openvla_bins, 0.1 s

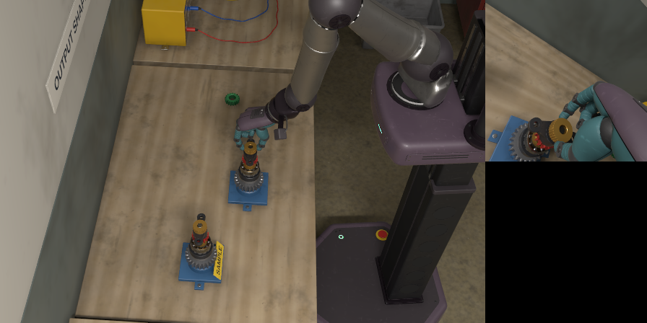R 19 -40 1747, -3 62 78, -97 -19 12, 16, tips 10 24 124, 20 66 126, 7 44 69, -10 42 62, -22 41 56. Base. Camera 1536, 2 -62 -78

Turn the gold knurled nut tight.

128 128 128 128 128 128 4 128 128 128 128 128 128 128 128 128 128 128 128 128 128 128 128 128 128
